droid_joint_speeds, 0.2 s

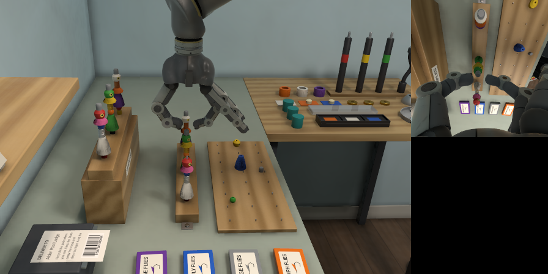R joints -40 47 -53 92 21 73 115, 650 48 141, 0 0 -100, -93 -35 0, 22, tips 0 -24 158, 30 124 157, 0 22 160, -30 124 157. Torso joints 734. Camera 370 827 538, 26 -85 -45, -95 -30 2

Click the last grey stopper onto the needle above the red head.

[-0.11, -0.22, -0.10, 0.32, -0.04, -0.11, -0.06, 0.85, 0.000, 0.000, 0.000, 0.000, 0.000, 0.000, 0.000, 0.000, 0.000, 0.000, 0.000, 0.000, 0.000]
